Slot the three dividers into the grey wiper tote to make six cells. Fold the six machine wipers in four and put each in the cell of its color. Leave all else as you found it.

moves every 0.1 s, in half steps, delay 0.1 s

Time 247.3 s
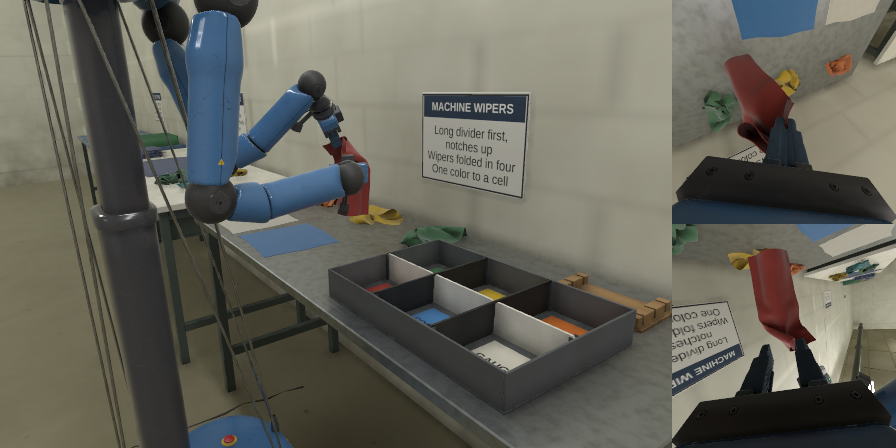C516 R505557579503510599400500503032e437549477 L498545620525576560470447579003e419547580

R497498505503504500500 L499500506497490497500
L500500503
R498500501500500500500
hold
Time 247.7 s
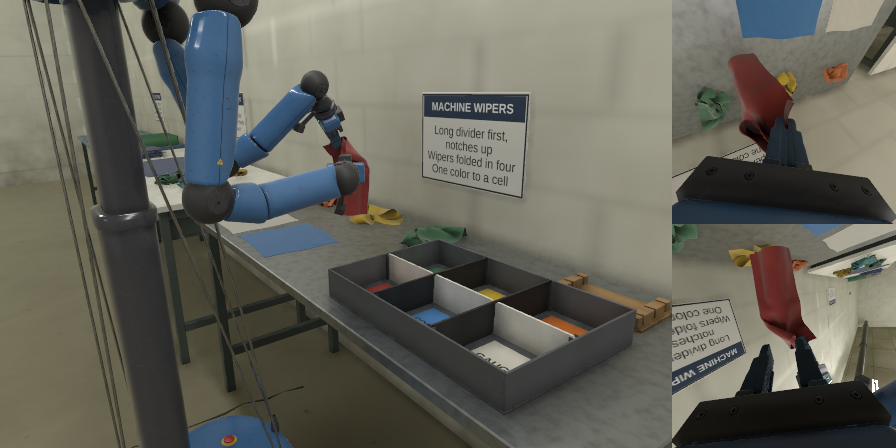C516 R504557580505509599400500505032e436549475 L498546621522577560464449578003e420547580

R499500498
hold
hold
hold
hold
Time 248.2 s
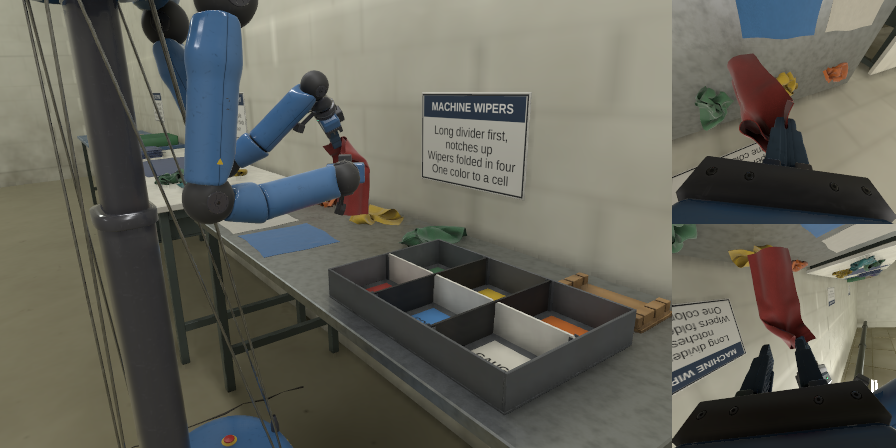C516 R504557580505509599400500505032e436549475 L498546621522577560464449578003e420547580

hold
hold
hold
hold
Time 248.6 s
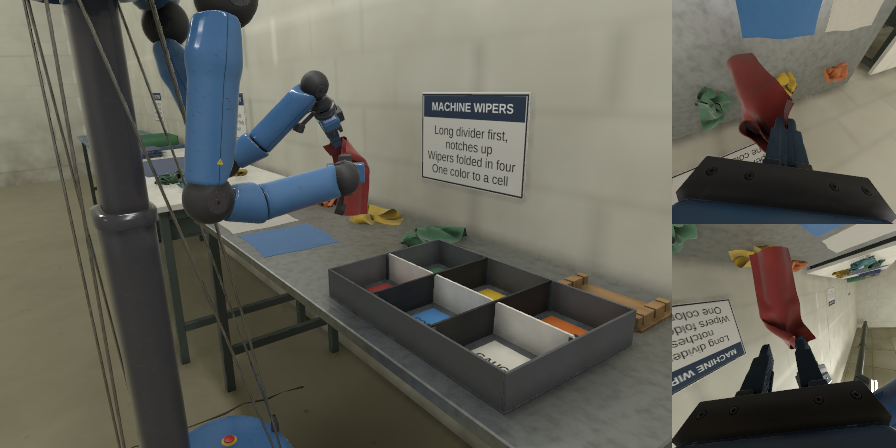C516 R504557580505509599400500505032e436549475 L498546621522577560464449578003e420547580

hold
hold
L500500500501502502500
L500500500502506506500
R497502500 L498500501503512510500
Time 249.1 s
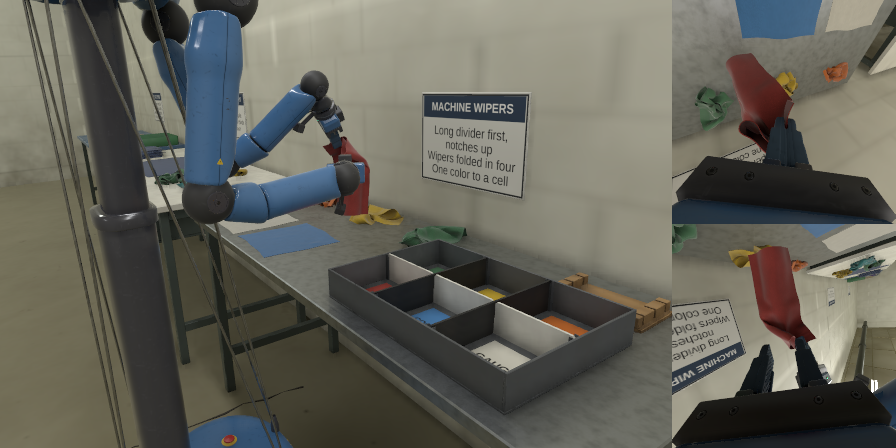C516 R504557580505509599400500505032e436549475 L498546621522576561466448578003e420547580

R496504498497502500500 L498500501504516515500
R496506498 L500502503507520518500
R496506498 L501502502508524519500
R497506497498500501500 L500502500508524522500
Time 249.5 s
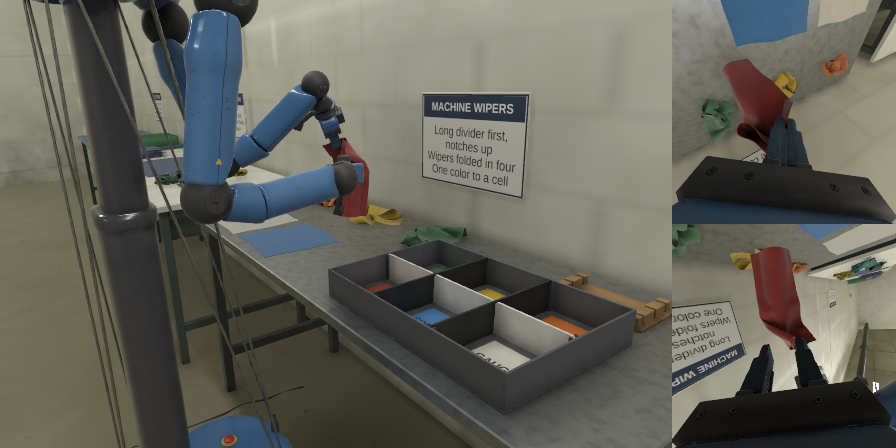C516 R503558580506510599400500506032e435548475 L498546621521577561483442579003e420547580

R497506497 L500502500508524522500
R496506498 L501502502508526522500
R496506498 L500502503508526522500
R496506498497502500500 L500500503508524522500
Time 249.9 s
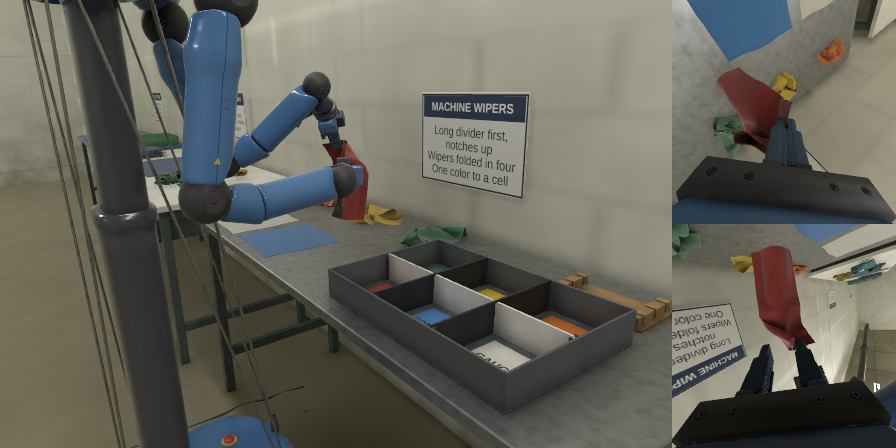C516 R503560579506511599400500506032e435548474 L498547621520577561509436577003e421547580

R497506497 L500500503508524522500
R496506498 L500502500508526522500
R496508498 L500502500508526522500
R496506498497500500500 L501502502508526522500
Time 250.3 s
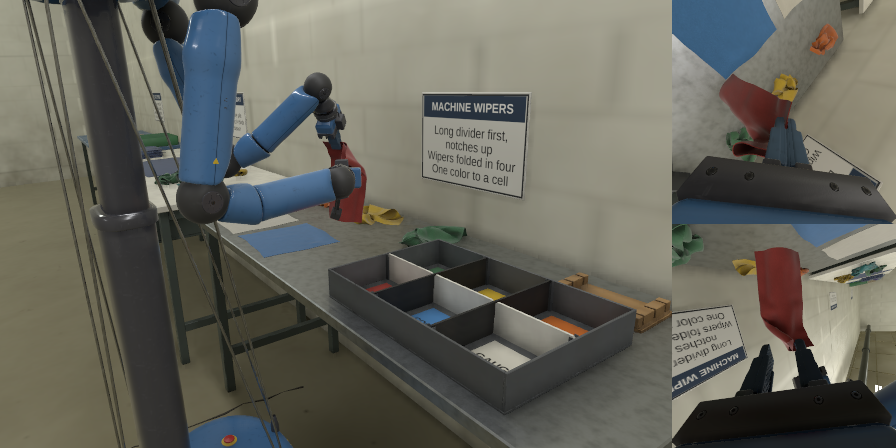C516 R502561579507512599400500507032e434548473 L498547622519576562534436568003e421547580

R497506497 L500502503506524521500
R496506498 L500502503508524519500
R496506498498500501500 L500502503508526522500
R496506498 L500500500508526522500
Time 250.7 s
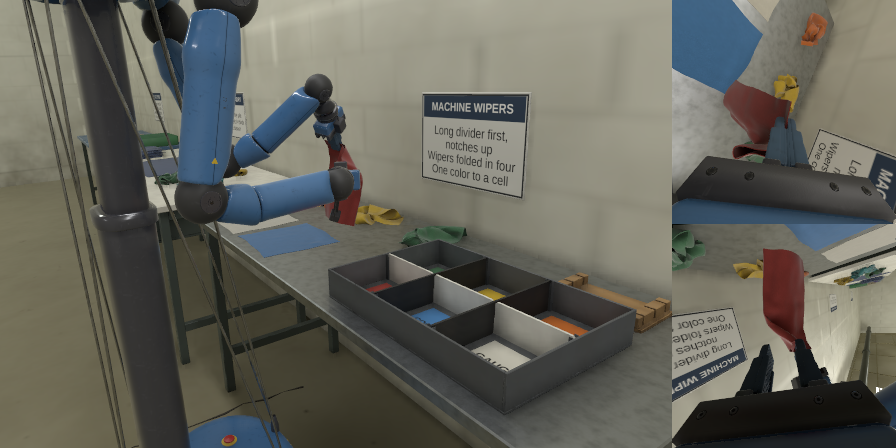C516 R501563579507514599400500507032e433548473 L499548622519576563557440556003e421547580

R496506498499502498500 L500500500508524522500
R496508501 L500502503506524523500
R496506501498502501500 L500502503506524523500
R496506501 L501502502506524523500
